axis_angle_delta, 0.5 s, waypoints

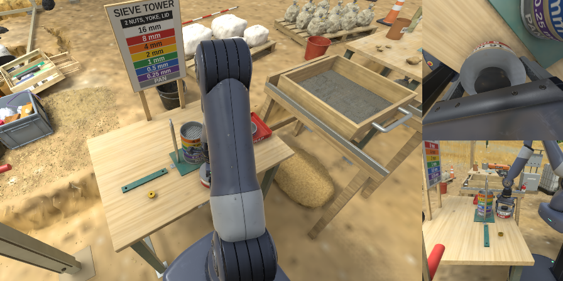R 391 -138 32, -1 0 -100, 85 -53 -1, 110. Base. Camera 7 111 779, 55 -35 -76, -54 -84 0

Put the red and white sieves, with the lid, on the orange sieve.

position: 0.0 0.0 -0.8; rotation: -0.33 -0.94 -0.10 0.1
